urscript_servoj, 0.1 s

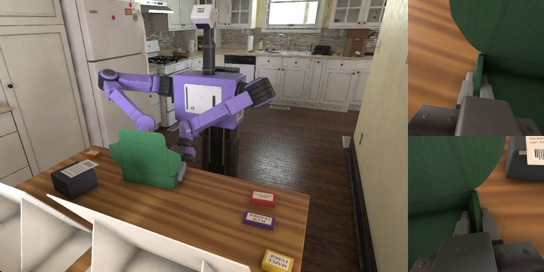R joints 110 47 52 127 -130 -67 116, 533 -137 36, 75 10 -66, 13 -99 0, 25. L joints 111 20 55 120 -106 -91 148, 505 66 31, 73 12 -67, 15 -99 -2, 13. Torso joints 729. Base. Camera 1225 523 582, -83 -39 -41, -42 91 -1
servoj([1.9217, 0.8119, 0.9140, 2.2084, -2.2639, -1.1749, 2.0311]) # right
rq_move(187) # right
servoj([1.9420, 0.3520, 0.9584, 2.1001, -1.8575, -1.5832, 2.5792]) # left
rq_move(219) # left
set_torso([0.729])
set_base([0.000, 0.000, 0.0000])

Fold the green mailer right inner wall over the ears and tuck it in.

servoj([1.9246, 0.7303, 0.9176, 2.1820, -2.1488, -1.3557, 2.1220]) # right
rq_move(196) # right
servoj([1.9251, 0.3368, 0.9486, 2.0765, -1.8669, -1.5827, 2.5867]) # left
rq_move(229) # left
set_torso([0.728])
set_base([0.000, 0.000, 0.0003])
